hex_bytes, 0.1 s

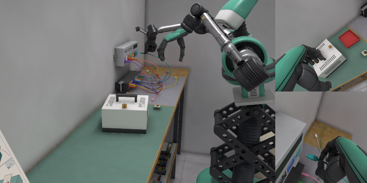R 60 350 1957, -27 95 13, 30 -4 95, 0, tips 18 37 106, 19 52 108, 7 44 68, -10 41 61, -21 40 55. L 151 231 1211, 0 100 0, 97 0 -26, 61, tips 15 -9 125, 21 -85 126, 4 -85 125, -12 -86 122, -27 -87 110. Base. Camera 538, 0 30 95, 100 -1 0

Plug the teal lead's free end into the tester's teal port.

80E7FA80A800800800FFF8008008008008008008008008008008008008008008008008008008008008005E0800800800800800800800800800800800800800800800800800800
